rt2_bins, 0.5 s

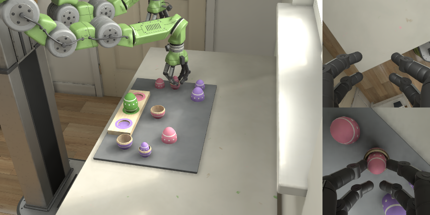R 497 210 58, 0 0 -100, 74 67 0, 25, tips 19 -19 147, 18 22 147, -18 12 144, -18 -12 145. L 342 514 156, 0 0 -100, -49 -87 0, 43, tips 18 30 147, 18 -29 146, -18 -29 146, -18 29 146. Base. Camera 800 -1234 946, -21 79 -57, 97 23 -3

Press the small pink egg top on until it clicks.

0 128 129 128 128 128 131 200 128 121 130 129 137 131 128 129 128 128 127 128 128 128 128 128 128 128 166 128 128 128 128 128 128 128 128 128 128 128 128 128 128 128
